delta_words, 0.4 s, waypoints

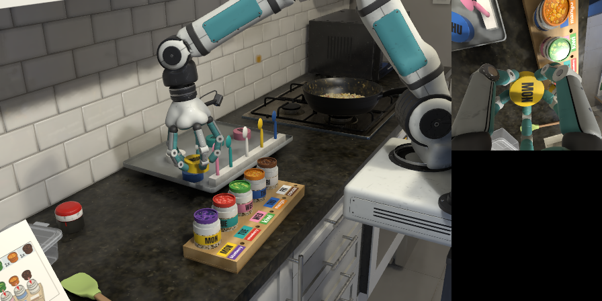R -87 459 1051, 12 99 -5, -17 -3 -98, 53, tips 0 -34 146, 33 -11 146, 20 28 146, -20 28 146, -33 -11 146. Base. Camera 616, -2 38 92, 100 4 0

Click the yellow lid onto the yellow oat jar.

R right 20 down 19 near 110 tipaway 0 close 14t500512495i482506493m489485493r510485493l518506492 B500500500
